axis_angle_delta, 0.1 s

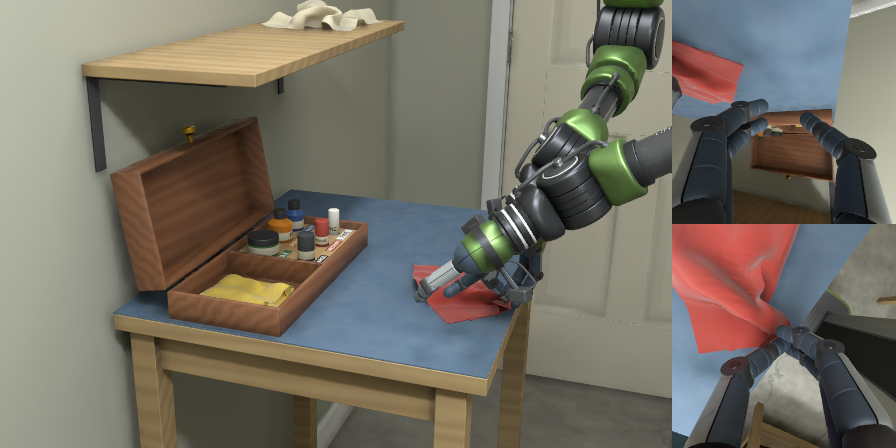R 214 65 30, 6 -24 -97, -78 -61 11, 0, tips 0 -1 145, 12 0 147, -12 7 148. L 298 206 87, 63 -32 -71, 46 89 0, 35, tips 0 27 145, 12 -25 147, -12 -25 147. Base. Camera 92 1270 559, 30 -90 -33, -95 -31 0

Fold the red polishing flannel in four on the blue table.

right position: 0.0 0.0 0.2; gripper: 1.0; thumb: 0.0 -1.7 0.1; index: 0.0 1.8 0.0; middle: 0.0 1.1 -0.2
left gripper: 3.5; thumb: 0.0 -0.1 0.0; index: 0.0 0.0 0.0; middle: 0.0 0.0 0.0
